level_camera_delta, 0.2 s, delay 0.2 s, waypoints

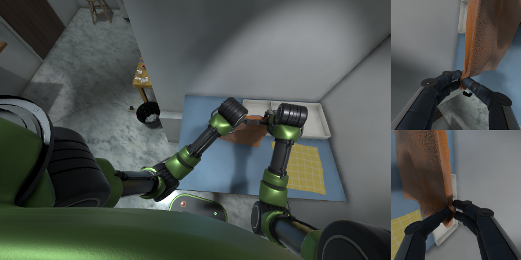R 337 667 407, 13 66 73, 0 -74 67, 0, tips 0 -14 144, 12 2 146, -12 1 145. L 145 669 422, 10 67 74, -2 74 -67, 2, tips 0 21 144, 12 2 145, -12 1 146. Base. Head 15 63. Camera 984, 0 89 45, 100 0 0

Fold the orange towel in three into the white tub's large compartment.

R501474500501501500500t500511496i500488494m500492496 L500474500500500500498t500491497i500509496m500508495 B500500500
